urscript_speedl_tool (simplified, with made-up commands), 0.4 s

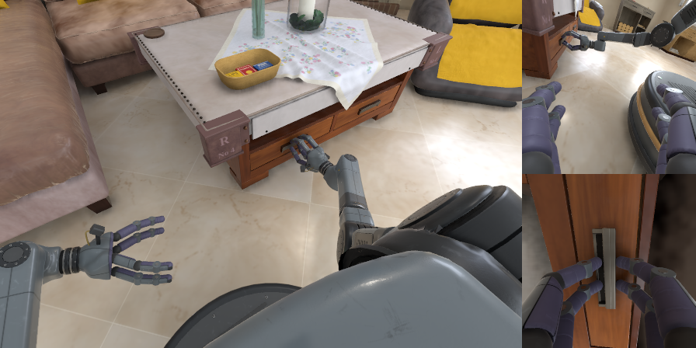R 162 771 797, -55 9 83, -5 -100 8, 21, tips 22 -20 176, 22 20 176, -22 20 176, -22 -21 176. L -267 630 256, 89 34 31, 41 -29 -86, 151, tips 22 88 176, 22 -88 176, -22 -88 176, -22 88 176. Camera 820, 0 78 63, 100 0 0

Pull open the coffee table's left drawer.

right: speedl(in_tool([0.000, 0.000, 0.000, 0.00, 0.00, 0.00]), a=5)
right: rq_move(227)
right: set_thumb([0.000, 0.011, -0.003])
right: set_index([0.000, -0.014, -0.006])
right: set_middle([0.000, -0.014, -0.006])
right: set_ring([0.000, 0.016, -0.006])
left: speedl(in_tool([0.000, 0.000, 0.000, 0.00, 0.00, 0.00]), a=5)
left: rq_move(0)
left: set_thumb([0.000, 0.000, 0.000])
left: set_index([0.000, 0.000, 0.000])
left: set_middle([0.000, 0.000, 0.000])
left: set_ring([0.000, 0.000, 0.000])
